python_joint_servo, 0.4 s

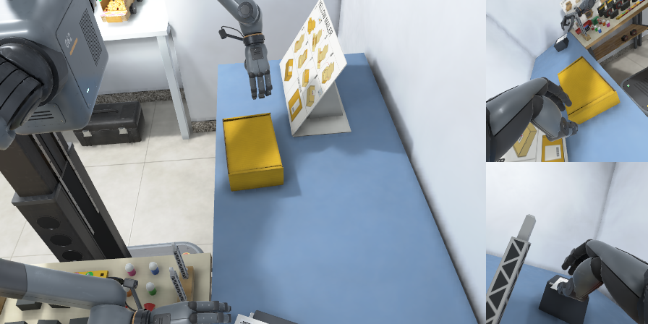R joints -45 42 -9 103 42 37 13, 360 -436 118, 79 18 -59, 61 -26 74, 26, tips 16 26 124, 25 68 124, 6 68 124, -13 40 67. L joints 69 79 -96 103 133 -37 -76, 489 257 150, 0 0 -100, -14 99 0, 34, tips 17 -22 123, 26 -72 124, 6 -72 124, -15 -72 121. Torso joints 821. Base. Camera 455 -791 932, -2 69 -72, 100 -5 -8
right.servo_j([-0.778, 0.741, -0.154, 1.796, 0.738, 0.649, 0.222])
right.gripper.move(0.026)
right.move_thumb(0.016, 0.026, 0.124)
right.move_index(0.025, 0.068, 0.124)
right.move_middle(0.006, 0.068, 0.124)
right.move_ring(-0.013, 0.040, 0.067)
left.servo_j([1.197, 1.373, -1.678, 1.792, 2.313, -0.644, -1.318])
left.gripper.move(0.034)
left.move_thumb(0.017, -0.022, 0.123)
left.move_index(0.026, -0.072, 0.124)
left.move_middle(0.006, -0.072, 0.124)
left.move_ring(-0.015, -0.072, 0.121)
torso.move(0.821)
base.move(0.000, 0.000, 0.000)

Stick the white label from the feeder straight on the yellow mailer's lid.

right.servo_j([-0.634, 0.743, -0.224, 1.606, 0.735, 0.705, 0.264])
right.move_thumb(0.016, 0.025, 0.124)
right.move_index(0.025, 0.068, 0.125)
right.move_ring(-0.013, 0.040, 0.066)
left.servo_j([1.196, 1.374, -1.677, 1.792, 2.314, -0.645, -1.321])
left.move_thumb(0.017, -0.021, 0.123)
left.move_index(0.025, -0.072, 0.124)
